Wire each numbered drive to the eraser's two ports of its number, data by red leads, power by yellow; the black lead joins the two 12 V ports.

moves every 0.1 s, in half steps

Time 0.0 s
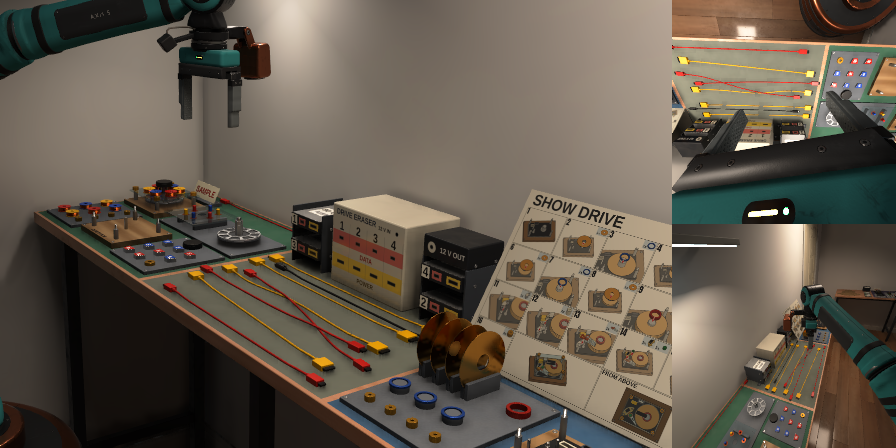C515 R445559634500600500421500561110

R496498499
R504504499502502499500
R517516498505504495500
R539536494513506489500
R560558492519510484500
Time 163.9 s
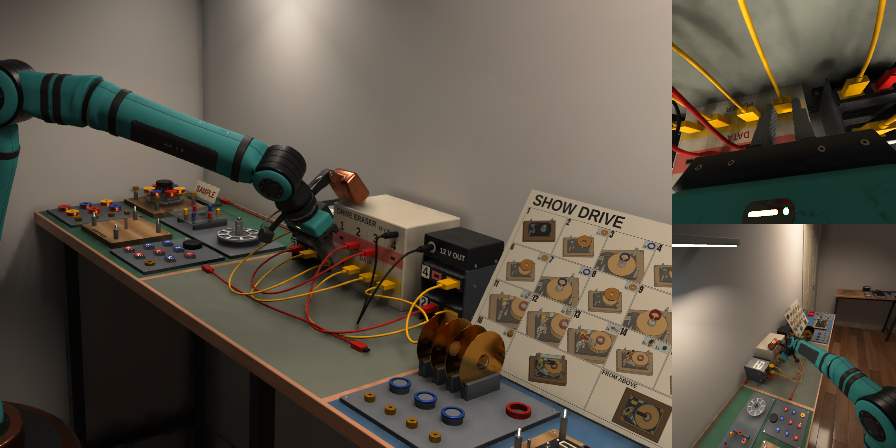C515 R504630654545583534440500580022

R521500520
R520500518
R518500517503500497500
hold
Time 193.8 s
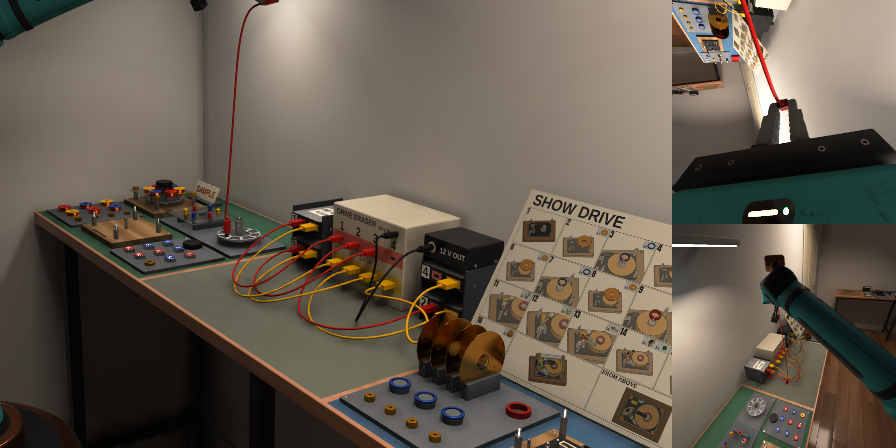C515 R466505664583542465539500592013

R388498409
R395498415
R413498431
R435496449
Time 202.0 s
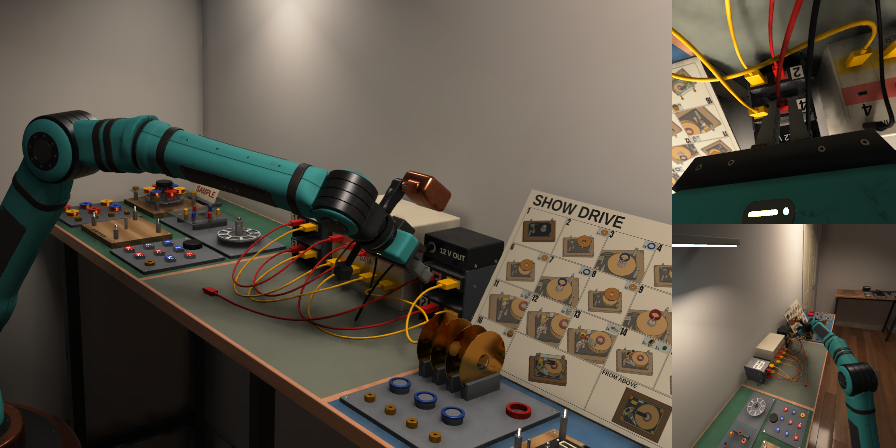C515 R543617598560566545440500580013

R509498511
R511498511
R511498513
R513498514
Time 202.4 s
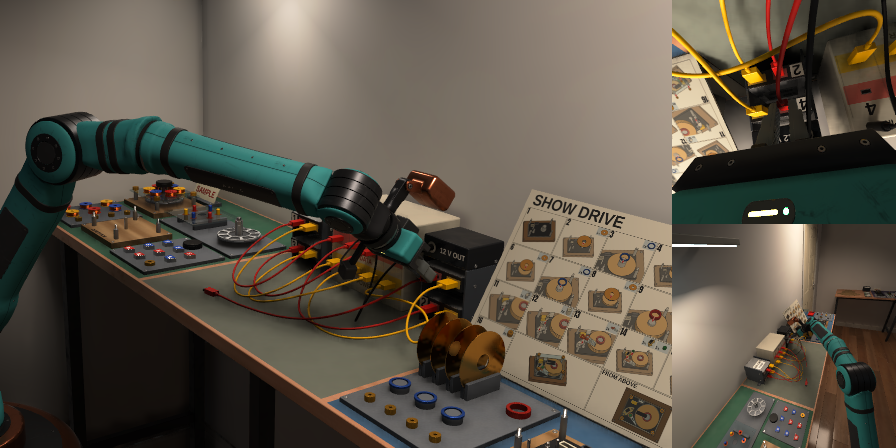C515 R544617599560566545440500580013

R516500517
R516500517
R514500516
hold
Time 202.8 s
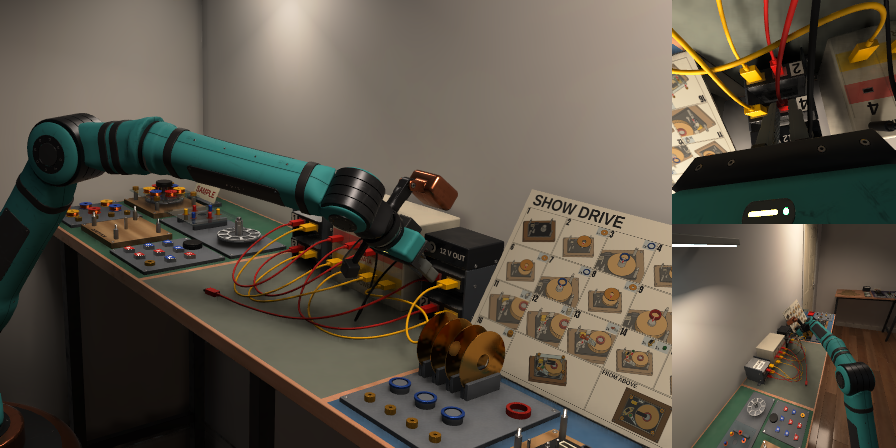C515 R545617600560567544440500580013

hold
R503500505
R495500496
R495500496
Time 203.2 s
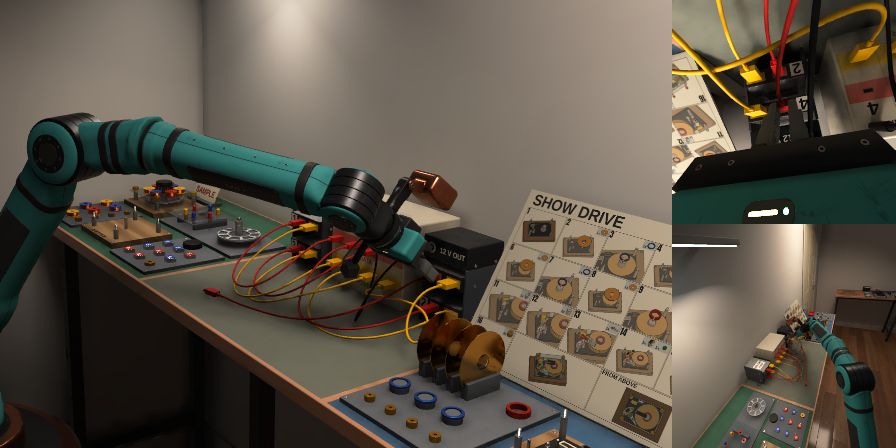C515 R545617600560566545440500580013

R494500498502498499510
R498500501502498501508
hold
hold
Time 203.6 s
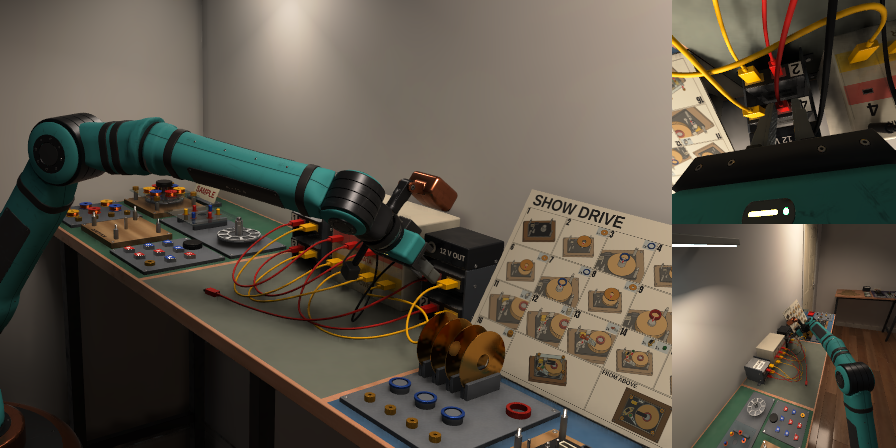C515 R545618600560566546440500580021

hold
hold
hold
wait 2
R486484492498498499500
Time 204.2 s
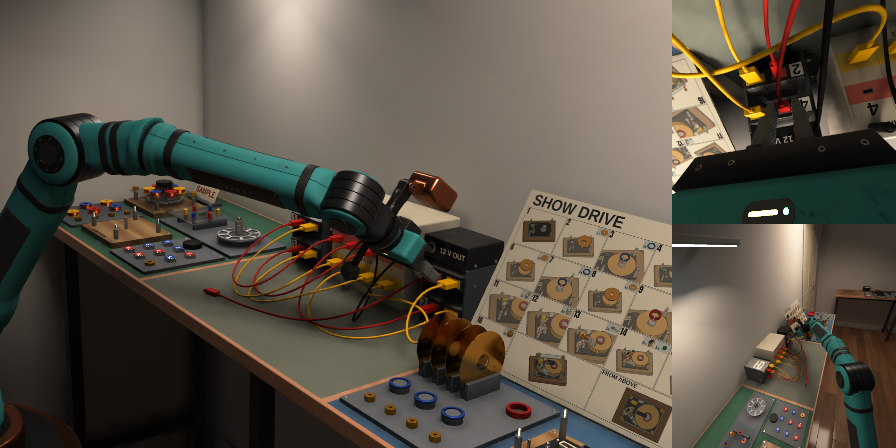C515 R545618600560566546440499580021

R472470482498496499500
R447446467500490500500
R425430457500484500510
R405432461500472500500
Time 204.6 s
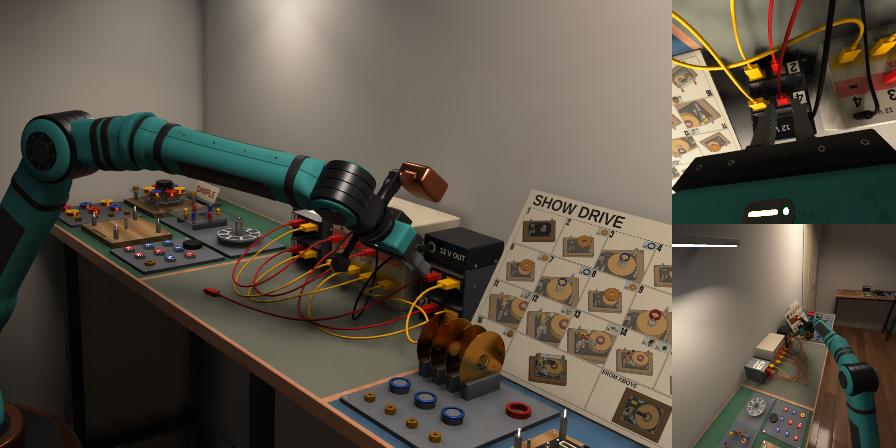C515 R539611596558566548436500577031

R391448474500462500500
R393476498500454500500
R398498516499452502500
R405514530499450502500
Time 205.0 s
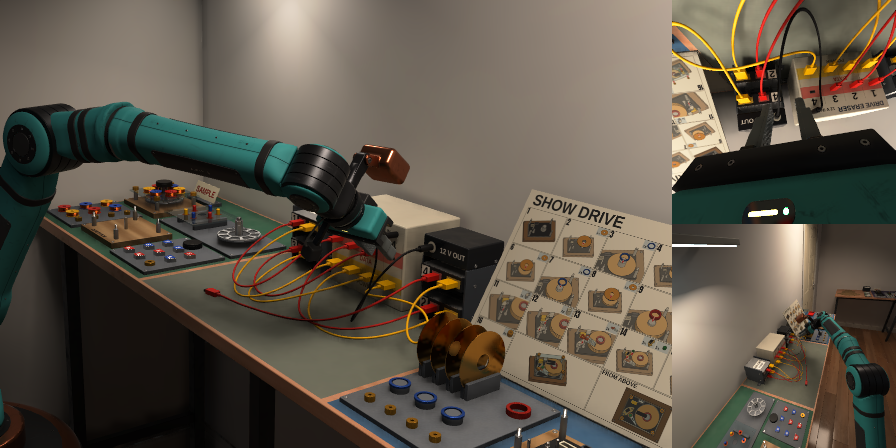C515 R522605594546566559421501561031

R407522535499450502500
R409524537499450502500
R411522538499450502500
R410522540499448502500
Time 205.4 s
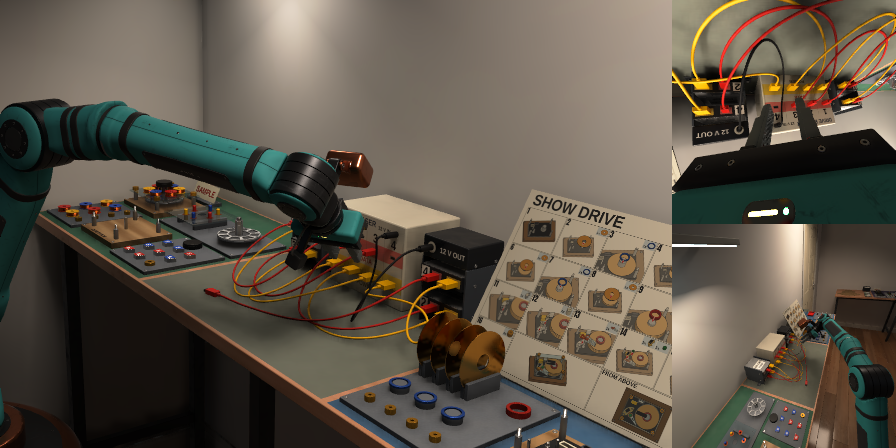C515 R507609600528567569407501537031

R412524540499448502500
R412524540498448501500
R412524542498450501500
R412524542498450501500
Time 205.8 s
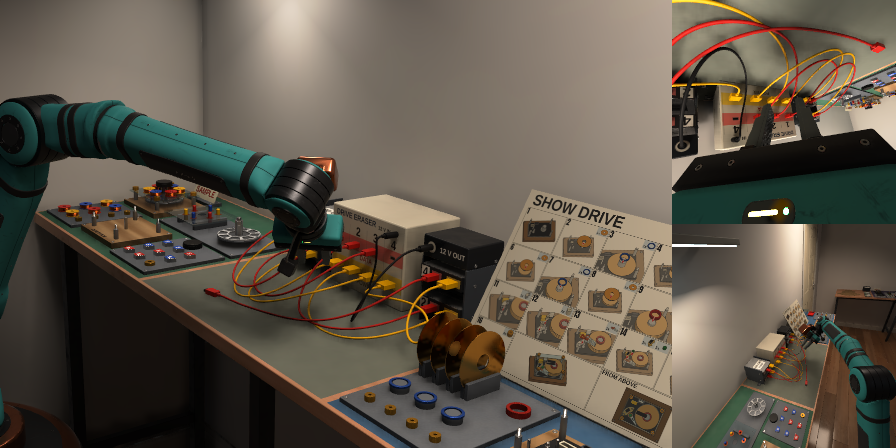C515 R493613607507568573400501509031

R413524545499450502500
R415524545499448502500
R417524546500448500500
R417524546498448499500
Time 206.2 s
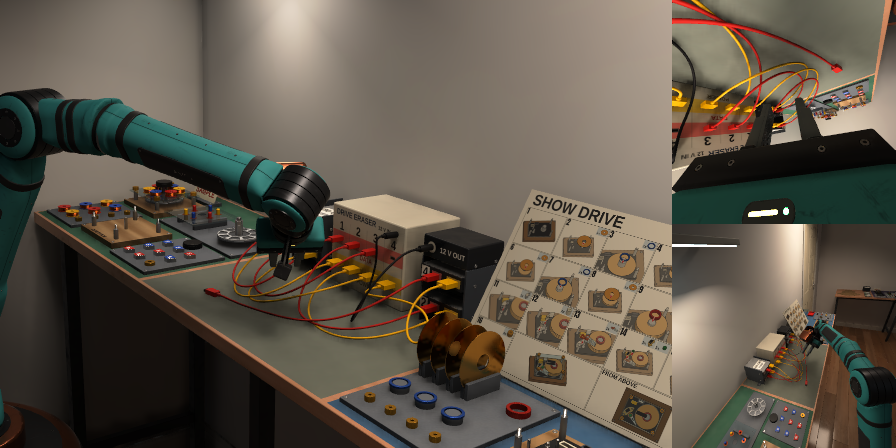C515 R480618614486568572402500481031

R414524547498450499500
R416526548498450501500
R425522546498454501500
R448516531499468502500
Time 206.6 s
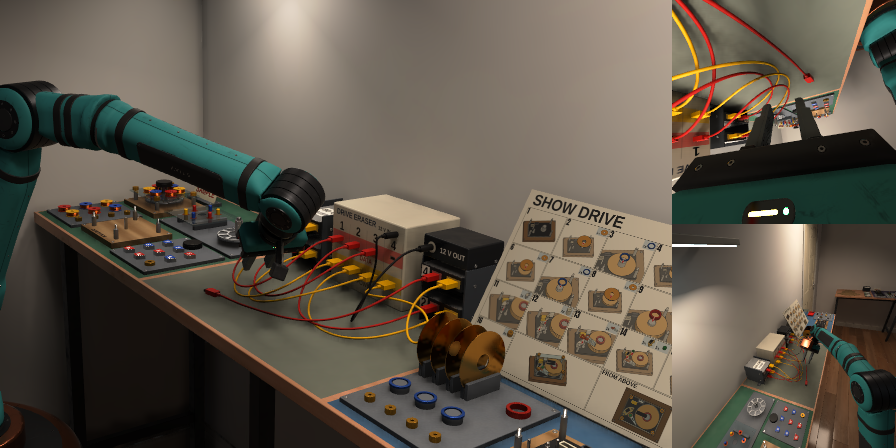C515 R467622622467569565411501455031

R472508517500482500500
hold
hold
hold
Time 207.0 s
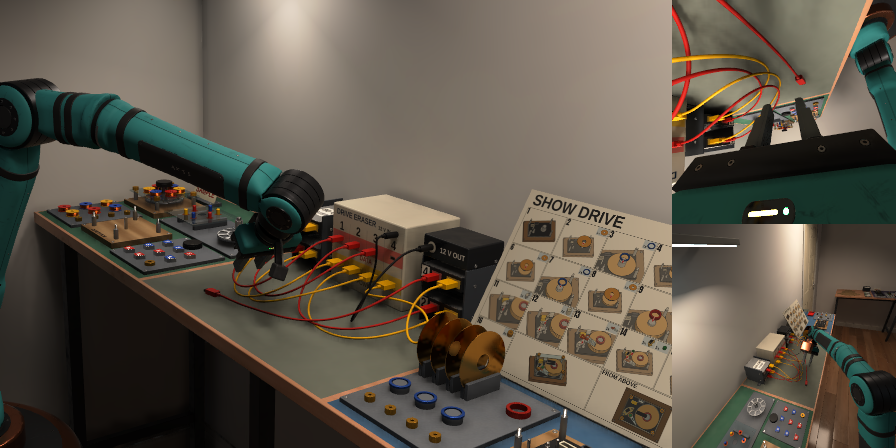C515 R464623624462569562415501448031

R481502509500498500500
R464508519498496499500
R436518536498492499500
R419524544498490499500
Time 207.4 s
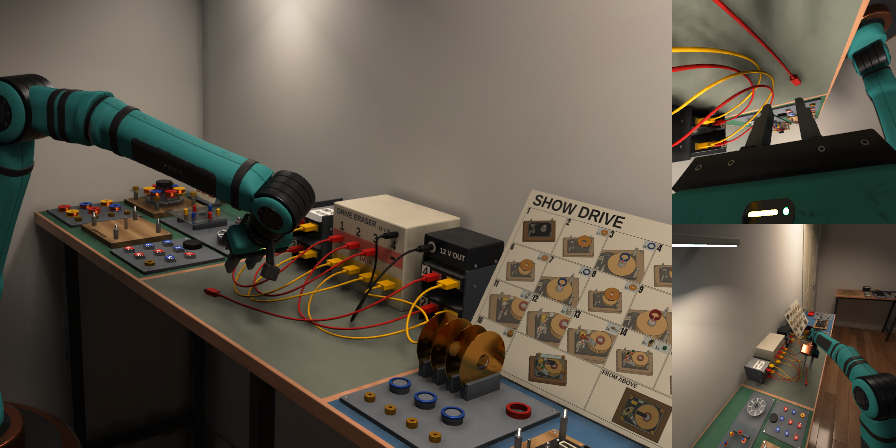C515 R458625627461569561416500446031

R424530543498490501500
R439526533
R464518519500496500500
hold
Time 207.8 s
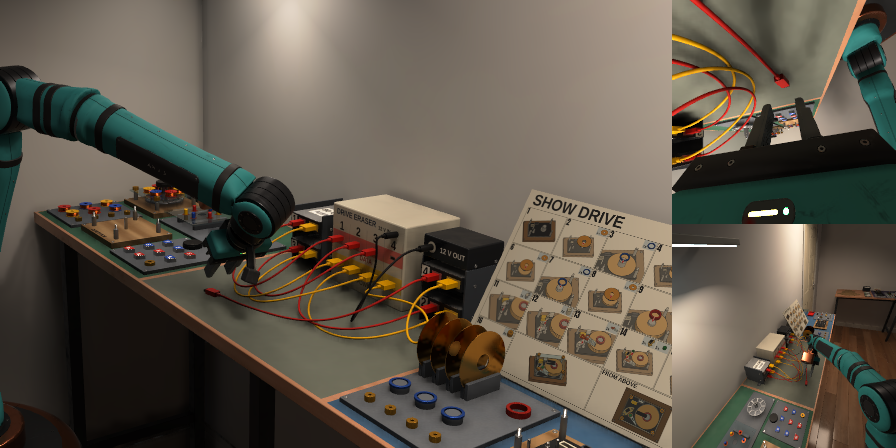C515 R448630633458569559418500442031

hold
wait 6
R495508505500498500500
R491520510498496499500
R488538513498494499500
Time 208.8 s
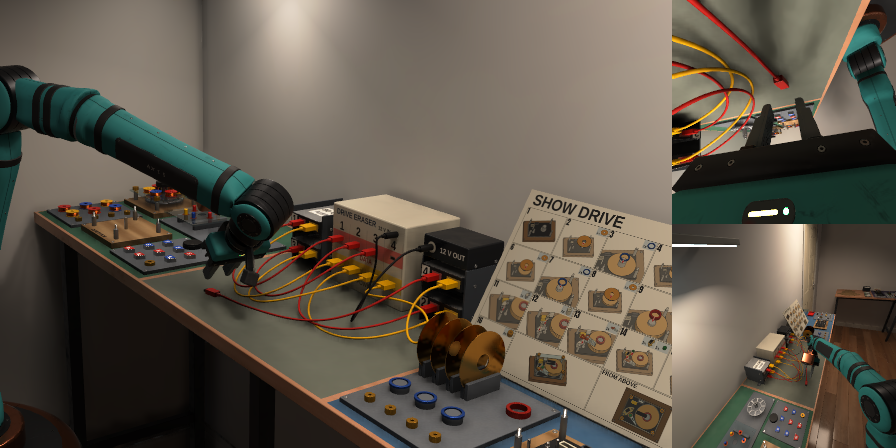C515 R448631634458569558419500442031

R486548515498494499500
R489546511
R492538506
R496522501
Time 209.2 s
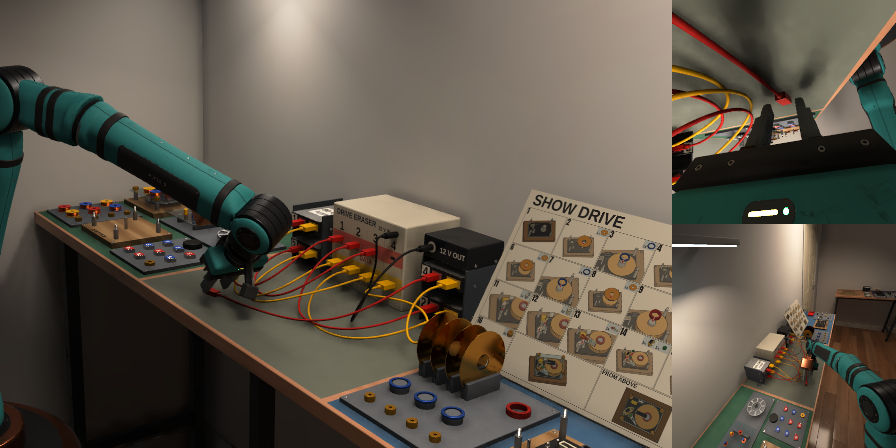C515 R446639636456570557420499439031

hold
hold
R498498499500500500469
hold
